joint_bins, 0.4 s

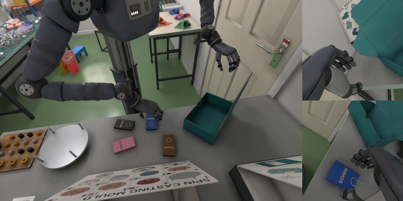R joints -12 50 -45 123 16 -40 13, 278 -145 46, 0 0 -100, 69 72 0, 66, tips 15 6 124, 21 87 126, 4 87 126, -12 88 122, -26 86 110. L joints 7 75 -54 125 -30 -34 95, 435 267 175, 41 -11 -90, -87 24 -43, 39, tips 15 -20 124, 21 -74 126, 5 -74 125, -12 -74 121, -27 -77 110. Torso joints 850. Base. Camera 643 -435 634, -54 45 -71, 70 71 -9

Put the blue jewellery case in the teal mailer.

128 125 126 118 127 135 125 150 128 133 128 128 125 128 128 124 128 128 125 128 128 125 128 128 128 128 128 128 127 128 104 128 128 128 128 128 128 128 128 128 128 128 128 128 128 128 128 128 128 128
